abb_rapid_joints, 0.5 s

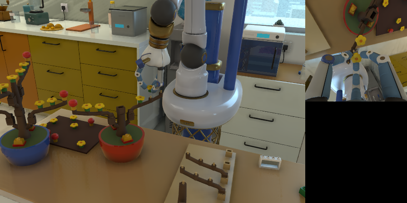R joints 14 3 14 115 -12 68 134, 393 -52 234, -9 -18 -98, -63 -75 20, 23, tips 0 -19 146, 18 10 146, -17 10 146. Torso joints 503. Base. Camera 1198 289 585, -84 -35 -42, -39 92 1
MoveAbsJ [14.3,2.8,13.6,114.7,-12.1,68.2,134.1], vmax, fine, tool0;
g_MoveTo 23.0;
Set_thumb [0.0,-19.0,145.6];
Set_index [17.8,9.7,145.6];
Set_middle [-16.7,9.7,145.7];
Set_torso [502.6];
Set_base [0.0,0.0,0.0];

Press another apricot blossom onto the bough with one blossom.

MoveAbsJ [14.4,3.1,13.6,115.4,-11.6,67.1,134.0], vmax, fine, tool0;
g_MoveTo 8.4;
Set_thumb [0.0,0.0,135.6];
Set_index [-8.7,-3.3,128.6];
Set_middle [9.3,-4.0,128.7];
Set_base [0.1,0.1,0.0];
